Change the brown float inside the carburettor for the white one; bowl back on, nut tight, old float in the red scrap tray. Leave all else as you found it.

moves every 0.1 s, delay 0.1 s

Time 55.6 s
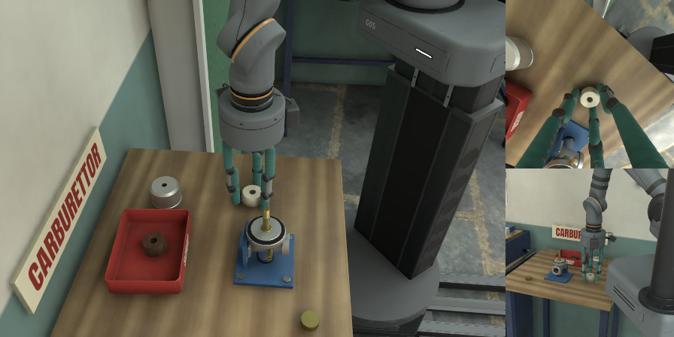C543 R503652393500600500527500596037e514523411

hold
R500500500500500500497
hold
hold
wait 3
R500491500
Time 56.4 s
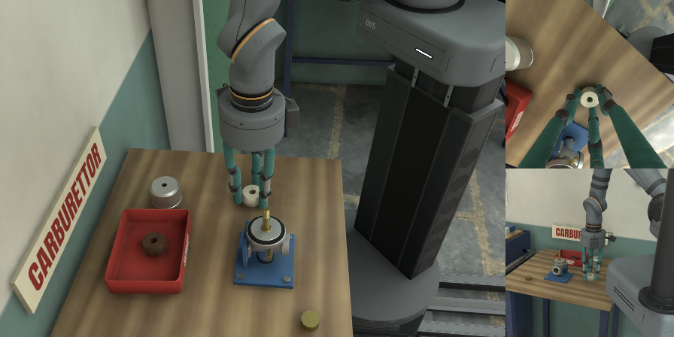C543 R503652393500600500527500596037e514523411

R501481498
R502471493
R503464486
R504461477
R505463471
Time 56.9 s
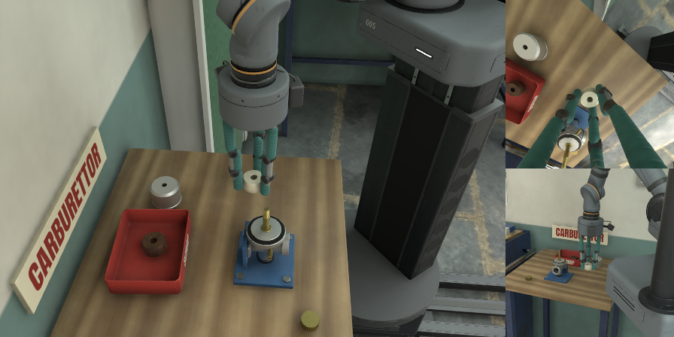C543 R504638389500600500527500596037e519515416

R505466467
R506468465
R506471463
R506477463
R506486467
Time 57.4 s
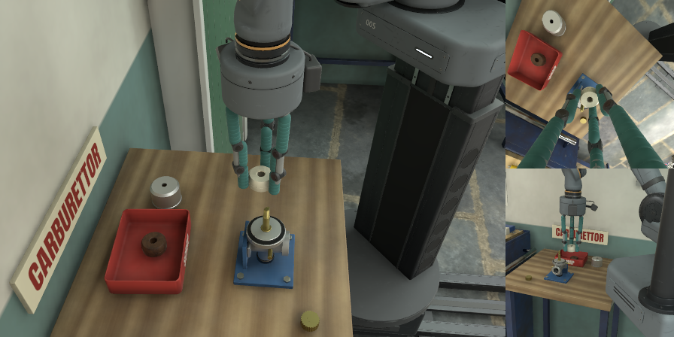C543 R506619369500600500527500596037e528511411

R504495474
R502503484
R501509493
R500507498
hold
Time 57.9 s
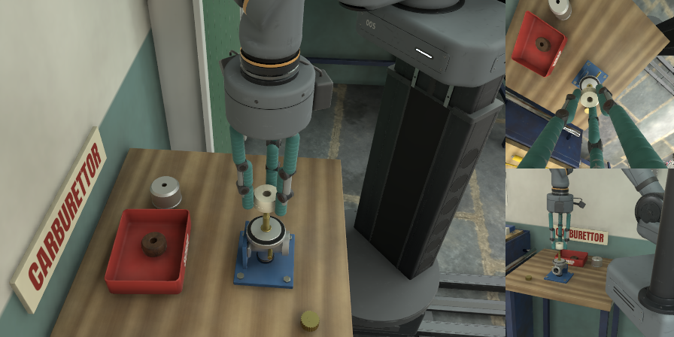C543 R508620361500600500527500596037e529514405

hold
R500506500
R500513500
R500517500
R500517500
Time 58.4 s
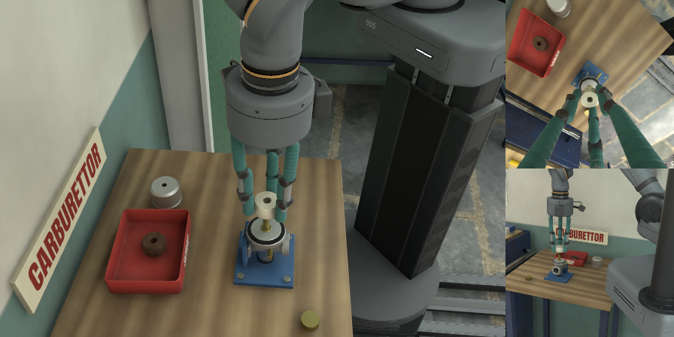C543 R508624361500600500527500596037e528516404

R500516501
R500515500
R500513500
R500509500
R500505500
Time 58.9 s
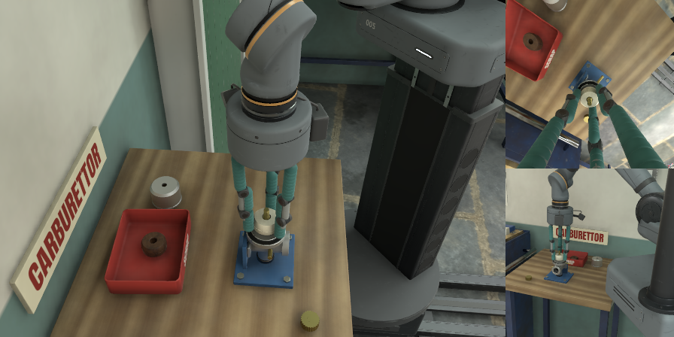C543 R508632361500600500527500596037e526519401

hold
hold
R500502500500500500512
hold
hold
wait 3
